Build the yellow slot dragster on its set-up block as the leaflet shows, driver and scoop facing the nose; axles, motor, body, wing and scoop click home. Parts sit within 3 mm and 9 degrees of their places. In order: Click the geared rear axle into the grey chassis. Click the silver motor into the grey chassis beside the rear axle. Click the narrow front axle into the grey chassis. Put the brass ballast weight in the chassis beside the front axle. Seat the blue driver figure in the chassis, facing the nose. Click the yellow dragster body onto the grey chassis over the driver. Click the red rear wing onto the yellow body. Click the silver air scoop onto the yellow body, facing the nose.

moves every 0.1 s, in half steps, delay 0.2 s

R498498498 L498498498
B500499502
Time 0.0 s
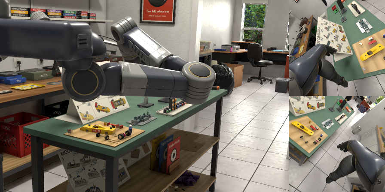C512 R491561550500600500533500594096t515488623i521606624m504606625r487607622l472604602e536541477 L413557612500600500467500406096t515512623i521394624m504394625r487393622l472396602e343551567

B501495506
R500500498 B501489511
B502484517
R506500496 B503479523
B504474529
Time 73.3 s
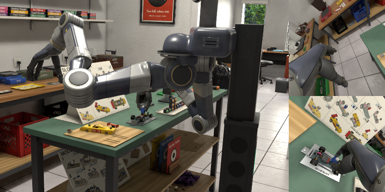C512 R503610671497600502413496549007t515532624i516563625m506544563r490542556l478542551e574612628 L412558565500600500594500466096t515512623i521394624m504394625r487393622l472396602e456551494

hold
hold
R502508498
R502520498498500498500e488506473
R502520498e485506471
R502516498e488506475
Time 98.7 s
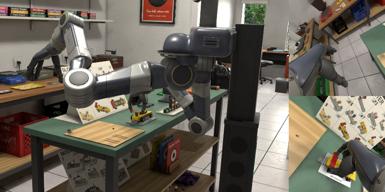C512 R495610657497600502412497548029t514517624i515577625m507545563r490543556l478542551e569614622 L412558564500600500594500466096t515512623i521394624m504394625r487393622l472396602e456551494

R502514502
R502520500
hold
Rt503524494i503476495
R500516502t503528493i504472493
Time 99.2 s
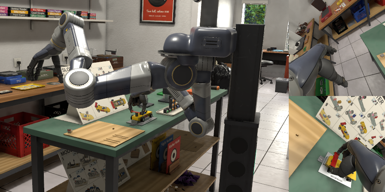C512 R495610657496600503412496548028t514518624i514577625m507545563r490543556l478542551e569614619 L412557564500600500594500466096t515512623i521394624m504394625r487393622l472396602e456551494

Rt503530492i504470492
Rt503531492i504469492
R500510502
R500504502t503530492i504470492
R502498504494500501500t503528493i504472493
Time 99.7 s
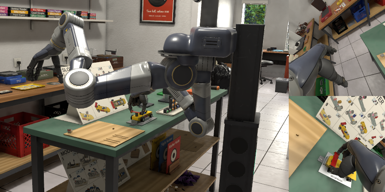C512 R495610656497600503412496548028t514518624i514577625m507545563r490543556l478542551e569614619 L412558564500600500594500466096t515512623i521394624m504394625r487393622l472396602e456551494

R504492506492500505500t503526494i504475494
R504492504494500504500t503523495i504477496
Rt501522495i503480496
R502496500t501521496
Rt501520496i502481496
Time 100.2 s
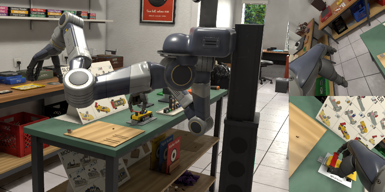C512 R495609657496600498412497548029t515517624i515577625m507545563r490543556l478542551e569614623 L412558565500600500594500466096t515512623i521394624m504394625r487393622l472396602e456551494

hold
R502500500
R504502500502500500500t501523496i502479496
R504504498504500498500t502525495i503477495
R502506496506500497500i503476495
R500506496506500497500
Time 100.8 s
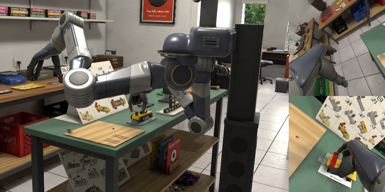C512 R495609657496600498412497548029t515517624i515577625m507545563r490543556l478542551e569614623 L412557565500600500594500466096t515512623i521394624m504394625r487393622l472396602e456551494

hold
hold
hold
R502504500t501515498i501486498
Rt500503500i500498500
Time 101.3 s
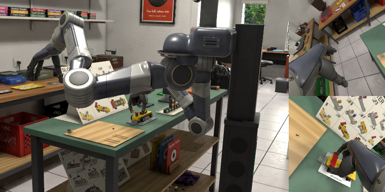C512 R495610657497600502412497548029t515517624i515577625m507545563r490543556l478542551e569614621 L412557565500600500594500466096t515512623i521394624m504394625r487393622l472396602e456551494

Rt500499500i500501500
R502500500t500498500i500502500
R502488500t500496500i500503500
R502472500t500493500i500506500m500500502r500499501l500499501
R502460500t500492500i500507500m500499506r500499502l501498503
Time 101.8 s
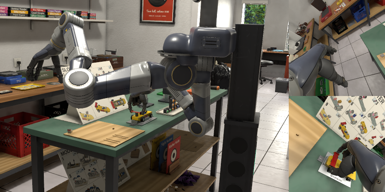C512 R495610657498600502412497548032t515515624i515580625m507545563r490543556l478542551e569614621 L412558564500600500594500466096t515512623i521394624m504394625r487393622l472396602e456551494

R502458498i500504500r500498506l501498505e497480579
R502474500t501498500m500500506r500499504
R502492500m500500506
Rr500500502l500500502
hold
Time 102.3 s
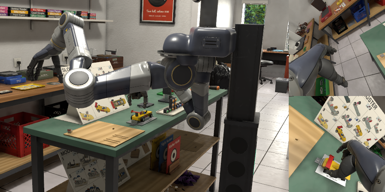C512 R495602657497600502412497548043t515507624i515586625m507544570r490541561l479539556e569610637 L412558565500600500594500466096t515512623i521394624m504394625r487393622l472396602e456551494

R496500494t500504500i500496500r500499505l500500504
R464500473500496500500t500511500i500488500
R430500452500490500500i500488500
R415500441500488500500t500510500i500488500
R412500439500490502500t500509500i500495500
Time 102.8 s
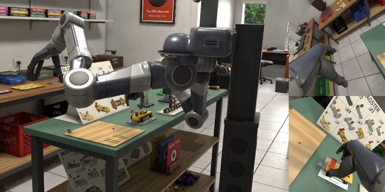C512 R489602653498600502411497546032t515514625i515579625m506544574r490540566l478539560e567610639 L412557565500600500594500466096t515512623i521394624m504394625r487393622l472396602e456551494

R414498439500490502500t500508500i500495500e429470538
R416498439500490502500t500502499i500494499l501500499e425468533
R416500439500490502500t501514496i502481495m500500498r500501498l501500498e423468519
R415500441498488502500t500504499i500495499m499500500r500501500l500500499e422468509
R415498441498488502500t501515497i502489497m500500498r500501498l500500498e424466501
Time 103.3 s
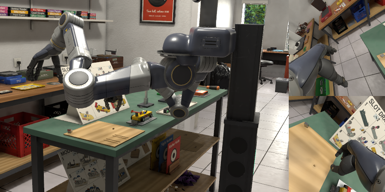C512 R465602636498600502407497536016t515525624i515567625m507544574r490540566l479539560e547602651 L412558565500600500594500466096t515512623i521394624m504394625r487393622l472396602e456551494

R415500441500490502500t499494502i499510503m500500502r500500501l500500501
R415500441500490502500
R415500441498488502500
R417506441498488502500
R421514445500490502500
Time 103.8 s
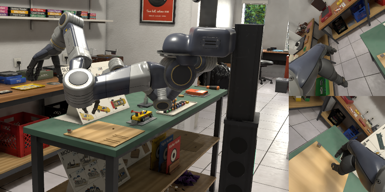C512 R440602619497600501404497526012t515528624i516566625m506544574r490540566l479539559e526592650 L412558564500600500594500466096t515512623i521394624m504394625r487393622l472396602e456551494

R440530459500492502500e464480477
R464542477
R485530491
hold
hold
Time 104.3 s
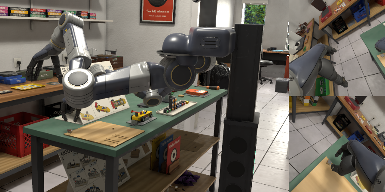C512 R423609607497600501402497519015t515526624i516568626m506544575r490540566l479539560e513585643 L412558564500600500594500466096t515512623i521394624m504394625r487393622l472396602e456551494

hold
R502500502
R502500502
R502500504
hold
hold
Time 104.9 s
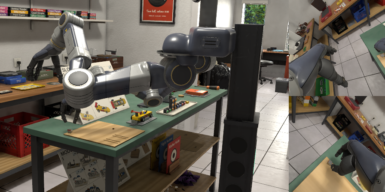C512 R423610607497600501402497519015t515526624i516568626m506544575r490540566l479539560e513586643 L412558564500600500594500466096t515512623i521394624m504394625r487393622l472396602e456551494

hold
R502526504500502500500
R501552506500506500500
R500548504
R502530500500502502500
R504514500
